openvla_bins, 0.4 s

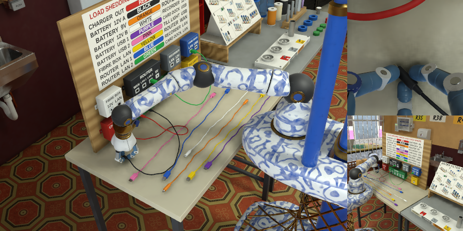R -192 160 1414, -7 64 77, 54 68 -51, 12, tips 0 -16 146, 13 7 146, -11 5 146. Base. Camera 975, -8 -80 -60

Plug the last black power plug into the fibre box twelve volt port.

127 119 121 131 127 129 0 128 130 127 126 127 127 132 127 126 128 128 128
